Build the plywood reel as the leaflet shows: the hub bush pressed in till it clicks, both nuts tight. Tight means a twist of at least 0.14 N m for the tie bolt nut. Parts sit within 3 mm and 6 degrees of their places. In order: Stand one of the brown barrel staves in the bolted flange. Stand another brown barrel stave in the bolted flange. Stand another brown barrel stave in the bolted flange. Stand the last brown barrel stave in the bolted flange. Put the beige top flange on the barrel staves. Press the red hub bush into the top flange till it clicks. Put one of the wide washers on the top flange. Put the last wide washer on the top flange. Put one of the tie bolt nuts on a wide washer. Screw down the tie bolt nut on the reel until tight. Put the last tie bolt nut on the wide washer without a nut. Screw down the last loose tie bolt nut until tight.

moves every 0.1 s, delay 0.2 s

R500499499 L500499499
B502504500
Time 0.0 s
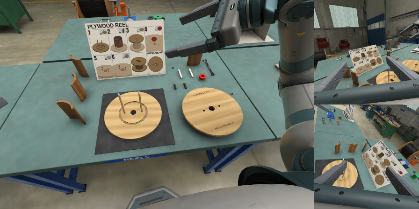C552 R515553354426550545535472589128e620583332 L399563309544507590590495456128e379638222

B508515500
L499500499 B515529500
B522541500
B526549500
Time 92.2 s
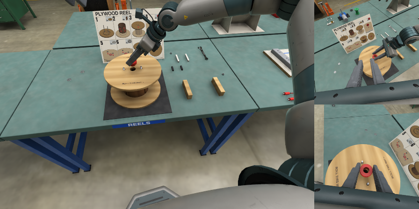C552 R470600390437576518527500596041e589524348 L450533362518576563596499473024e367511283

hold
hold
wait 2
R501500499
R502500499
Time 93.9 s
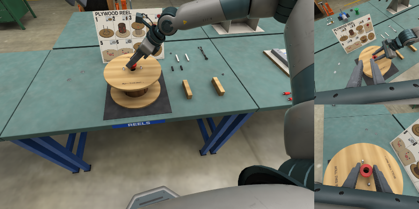C552 R470604391437575518527500596041e588526349 L450533362518575563596499473024e367511283

R500505498
R500504499
R500503499
hold
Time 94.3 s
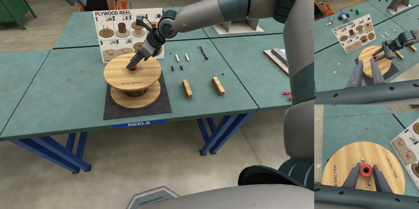C552 R470606390437575518527500596041e588526349 L450533362518575563596499473024e367511283

hold
hold
R501501498
R501503499
R501505499
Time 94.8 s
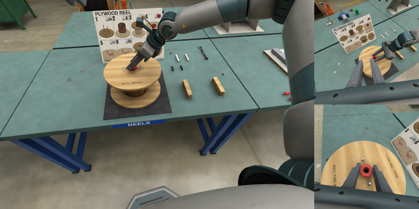C552 R470606391437575518527500596041e588526349 L450533362518575563596499473024e367511283

R500505499
R500505499
R500505499
hold
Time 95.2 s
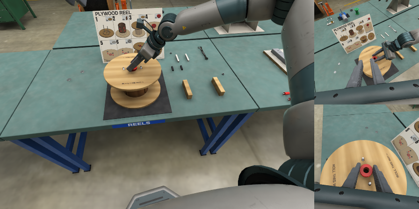C552 R470608391436575518527500596041e588527350 L450533362518575563596499473024e367511283

hold
R501501499
R501499499
R501496499
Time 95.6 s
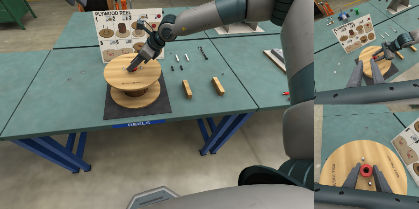C552 R470608391436575518527500596041e587528350 L450533362518575563596499473024e367511284

R501495499
R501494499
hold
hold
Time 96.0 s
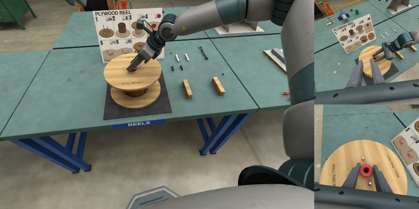C552 R470608390437575518527500596041e588527349 L450533362518576563596499473024e367511283

hold
R501497498
hold
hold
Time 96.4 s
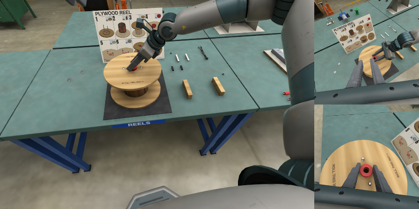C552 R470607390437575518527500596041e588527349 L450533361518575563596499473024e367511283

R501500498
R501501498500500500514
R501502498500500500511
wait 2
R501498499
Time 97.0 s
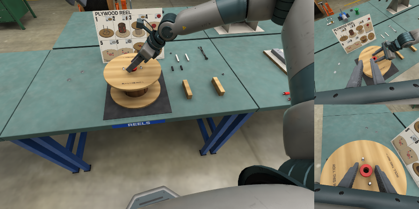C552 R470608391437575518527500596052e588527350 L450533362518575563596499473024e367511283

R505488498
R509475496
R513465495
R514463494
